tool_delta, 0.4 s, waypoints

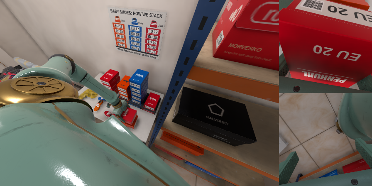R 233 945 -282, 0 100 0, -75 0 66, 110. L -97 666 329, 42 89 -18, 39 0 92, 98. Base. Head 41 50. Camera 1506, 0 77 64, 100 0 0

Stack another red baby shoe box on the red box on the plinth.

R500500500 L415547388486499472496 B500500500
